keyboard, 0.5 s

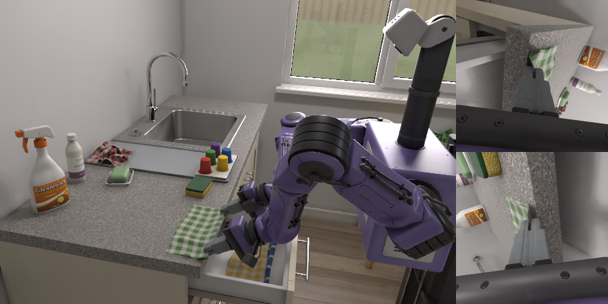R 17 626 957, -82 54 19, 53 84 -12, 2. L -22 626 772, -82 54 19, -53 -84 13, 2. Base. Camera 1555, 2 41 91, 100 -4 0

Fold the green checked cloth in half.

R> s1 L> d1 f1 x2
